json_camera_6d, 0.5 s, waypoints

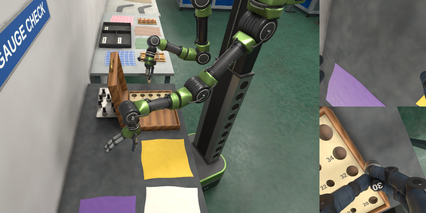R -74 -211 1535, -6 71 70, 30 -66 69, 3, tips 0 -10 144, 12 5 145, -12 15 146. L -187 204 1078, -49 77 40, 75 14 65, 126, tips 0 75 145, 12 -74 147, -12 -74 147. Base. Camera 1015, 7 -75 -66
{"right": {"position": [-0.074, -0.211, 1.535], "rotation": [-0.952, -0.252, 0.176, 0.302, -0.661, 0.687], "gripper": 0.003, "thumb": [0.000, -0.010, 0.144], "index": [0.012, 0.005, 0.145], "middle": [-0.012, 0.015, 0.146]}, "left": {"position": [-0.187, 0.204, 1.078], "rotation": [-0.448, -0.617, 0.647, 0.748, 0.137, 0.649], "gripper": 0.126, "thumb": [0.000, 0.075, 0.145], "index": [0.012, -0.074, 0.147], "middle": [-0.012, -0.074, 0.147]}, "base": [0.000, 0.000, 0.000]}

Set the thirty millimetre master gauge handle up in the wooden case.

{"right": {"position": [-0.048, -0.199, 1.524], "rotation": [-0.955, -0.243, 0.168, 0.290, -0.663, 0.690], "gripper": 0.000, "thumb": [0.000, 0.003, 0.138], "index": [0.012, 0.000, 0.143], "middle": [-0.012, 0.000, 0.140]}, "left": {"position": [-0.187, 0.204, 1.078], "rotation": [-0.448, -0.617, 0.647, 0.748, 0.138, 0.650], "gripper": 0.126, "thumb": [0.000, 0.075, 0.145], "index": [0.012, -0.074, 0.147], "middle": [-0.012, -0.074, 0.147]}, "base": [0.000, 0.000, 0.000]}
